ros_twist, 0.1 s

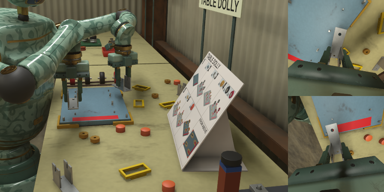R 389 -109 114, 0 -1 -100, 87 50 0, 34. L 447 182 91, 0 1 -100, 61 79 0, 34. Base. Camera 954 -1043 495, -30 89 -33, 94 33 2

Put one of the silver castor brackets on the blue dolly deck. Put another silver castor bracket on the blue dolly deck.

right_twist: {linear: {x: -0.093, y: 0.024, z: 0.020}, angular: {x: 0.00, y: 0.00, z: 0.00}}
right_gripper: {position: 0.000}
left_twist: {linear: {x: 0.026, y: -0.234, z: -0.001}, angular: {x: 0.00, y: 0.01, z: -0.96}}
left_gripper: {position: 0.000}
cmd_vel: {linear: {x: 0.000, y: 0.000}, angular: {z: 0.00}}
